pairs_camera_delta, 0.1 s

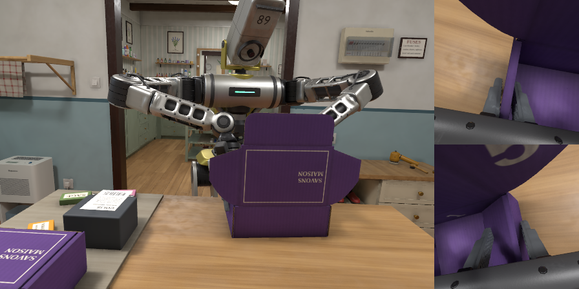R 51 150 713, 17 96 -22, -99 16 -4, 43. L 262 182 737, 12 93 -34, -99 11 -5, 15. Base. Camera 355, 3 -98 -21

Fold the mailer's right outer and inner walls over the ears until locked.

R: position x=-2 y=+21 z=+4 rotation rx=-0.6 ry=-1.9 rz=+8.8 grip=-7 | L: position x=+2 y=+10 z=+2 rotation rx=+0.0 ry=-0.1 rz=-1.8 grip=-7
